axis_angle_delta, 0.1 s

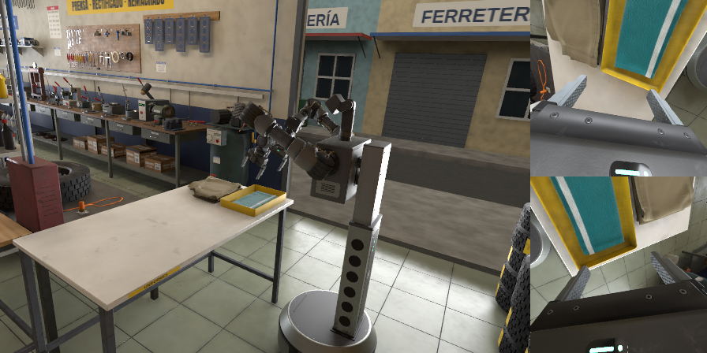R 521 -141 240, 43 -1 -90, 90 -3 43, 107. L 531 94 240, 43 -1 -90, -90 3 -43, 107. Base. Camera -418 1604 757, 47 -83 -29, -86 -51 7

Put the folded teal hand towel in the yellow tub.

right position: 1.3 -0.5 2.5; rotation: -0.41 -0.91 0.00 0.5; gripper: 11.0
left position: 1.3 0.3 2.5; rotation: -0.40 -0.91 0.00 0.5; gripper: 11.0
base: 0.0 0.0 0.0
